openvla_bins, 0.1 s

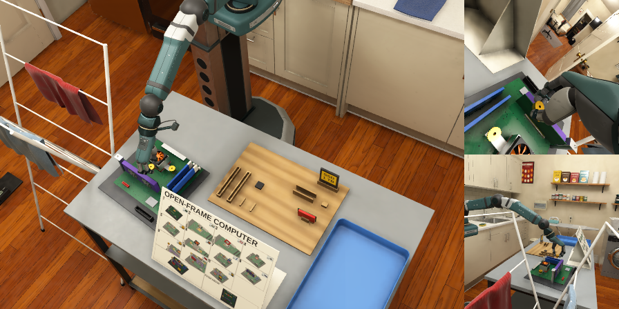R -285 44 1724, 9 56 82, -45 76 -47, 17, tips 15 29 124, 24 60 125, 6 63 125. Base. Camera 1547, -9 -57 -82

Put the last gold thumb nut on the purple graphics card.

128 128 128 128 128 128 6 128 128 128 128 128 128 128 128 128 128 128 119
